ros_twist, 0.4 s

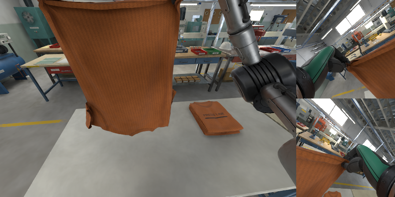R 569 -203 761, 60 -21 -77, 72 -27 64, 0, tips 16 39 124, 22 52 126, 3 48 125, -13 47 121, -27 49 109. L 569 195 761, 64 -1 -77, -77 0 -64, 0, tips 9 -48 121, 23 -50 126, 4 -53 128, -13 -47 122, -28 -49 110. Base. Head -11 36. Camera 89 -18 713, 79 -16 -59, -20 -98 0

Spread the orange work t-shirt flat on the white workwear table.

right_twist: {linear: {x: 0.000, y: 0.002, z: 0.001}, angular: {x: 0.00, y: 0.00, z: 0.00}}
right_gripper: {position: 0.000}
right_thumb: {thumb_x: 0.000, thumb_y: 0.000, thumb_z: 0.000}
right_index: {index_x: 0.000, index_y: 0.000, index_z: 0.000}
right_middle: {middle_x: 0.000, middle_y: 0.000, middle_z: 0.000}
right_ring: {ring_x: 0.000, ring_y: 0.000, ring_z: 0.000}
right_little: {little_x: 0.000, little_y: 0.000, little_z: 0.000}
left_twist: {linear: {x: 0.000, y: 0.000, z: 0.000}, angular: {x: 0.00, y: 0.00, z: 0.00}}
left_gripper: {position: 0.000}
left_thumb: {thumb_x: 0.000, thumb_y: 0.000, thumb_z: 0.000}
left_index: {index_x: 0.000, index_y: 0.000, index_z: 0.000}
left_middle: {middle_x: 0.000, middle_y: 0.000, middle_z: 0.000}
left_ring: {ring_x: 0.000, ring_y: 0.000, ring_z: 0.000}
left_little: {little_x: 0.000, little_y: 0.000, little_z: 0.000}
cmd_vel: {linear: {x: 0.000, y: 0.000}, angular: {z: 0.000}}
head: {pan: 0.00, tilt: 0.00}
